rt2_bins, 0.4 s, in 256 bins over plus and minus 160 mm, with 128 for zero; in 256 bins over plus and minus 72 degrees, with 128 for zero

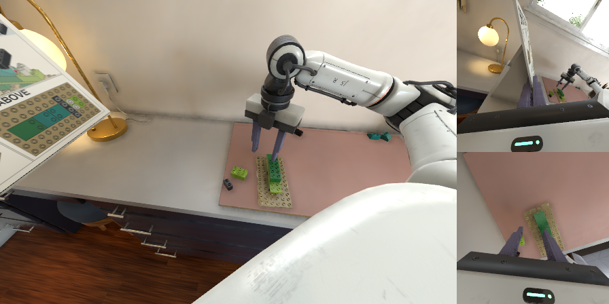R 375 -308 100, 2 -5 -100, -92 -40 0, 54. L 317 329 385, 66 -72 -22, -56 -66 50, 3. Base. Camera 140 -41 440, 61 -36 -71, -50 -86 0

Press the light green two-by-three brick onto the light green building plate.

0 138 152 128 124 126 74 148 128 128 128 128 128 128 255 128 128 128
